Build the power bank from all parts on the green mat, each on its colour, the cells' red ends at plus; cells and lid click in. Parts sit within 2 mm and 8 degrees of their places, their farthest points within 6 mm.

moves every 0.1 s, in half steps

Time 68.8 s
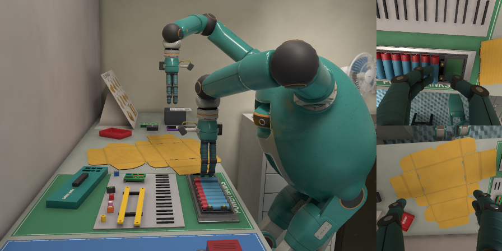C512 R480541570500600499510499400126t500425646i512574647m488574647e515470635 L509580481500600501490499599021t500520645i512481647m488481647e548504419

L499502504517500503500
L500508500508500500500
L500514500
L500518500
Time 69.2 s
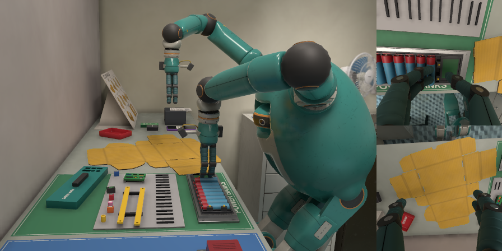C512 R480541570500600499510499400126t500425646i512574647m488574647e515470635 L509582482499599510490490599021t500520645i512482646m488482646e552504417

L500520500
L500520497500500500500i500497501m500497501
L500514497
Li500495502m500495502
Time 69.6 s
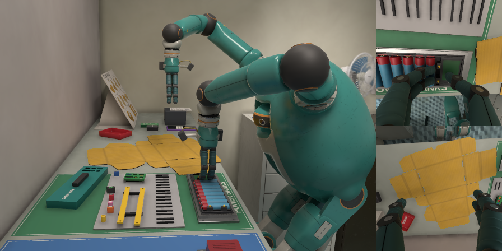C512 R480541570500600499510499400126t500425646i512574647m488574647e515470635 L509584482498599510490490599018t500520645i512485645m488485645e551505417

Li500494503m500494503
Li500493503m500493503
L500508497m500492503
L500496497i500492503m500492503
L500482497i500491503m500491503
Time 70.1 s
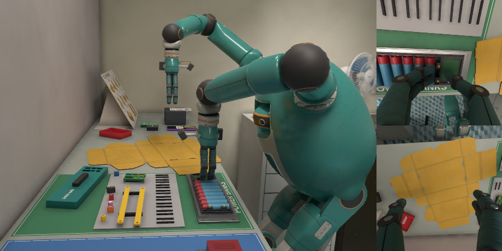C512 R480542570500600499510499400126t500425646i512574647m488574647e515470635 L509583482499599510490490599022t500520645i512481647m488480647e551505417

L497476497e507486499
L493476501i500500499m500501500e500486503
L486482503i500504499m500504499e493488507
L480486503e489494508
